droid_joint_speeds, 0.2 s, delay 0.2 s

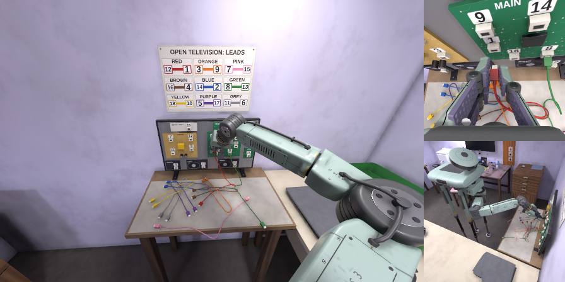R joints 67 108 -79 104 92 -57 48, 848 -51 219, 66 19 -73, 2 -97 -24, 13. Torso joints 606. Base. Head -3 27. Camera 247 -5 566, 89 -5 -45, -5 -100 0

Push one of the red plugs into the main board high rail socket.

[0.00, 0.00, 0.00, 0.00, 0.00, 0.00, 0.00, 1.00, 0.000, 0.000, 0.000, 0.00, 0.00, 0.00]
